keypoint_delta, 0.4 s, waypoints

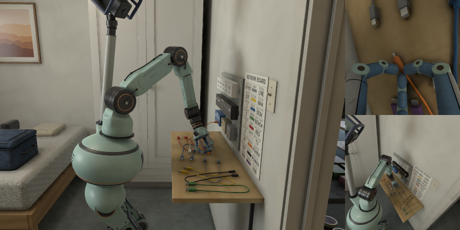R 206 539 1373, 36 83 -42, -54 55 63, 10, tips 0 -17 133, 12 3 132, -9 4 133. Base. Camera 1344, 0 23 97, 100 -1 0

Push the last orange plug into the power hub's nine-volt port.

R499494500496504506507494494t500505498i494501497m506497496 B500500500
